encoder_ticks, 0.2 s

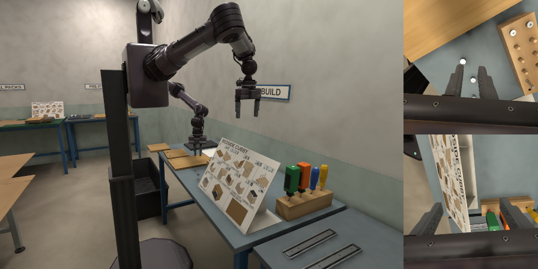R joints 130 57 -127 112 -80 18 50, 445 -291 412, 0 0 -100, 100 0 0, 90. L joints 65 29 -105 99 -65 -26 34, 360 88 113, 0 0 -100, 84 -54 0, 22. Torso joints 926. Base. Camera -139 -1062 556, 40 88 -24, 91 -42 0
3531,2693,603,3321,1133,2256,2616,90,2785,2380,854,3169,1306,1756,2431,22,926,0,0,2048

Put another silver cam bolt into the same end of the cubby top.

3532,2693,603,3321,1133,2257,2616,90,2780,2292,894,3060,1275,1782,2503,22,926,0,0,2048
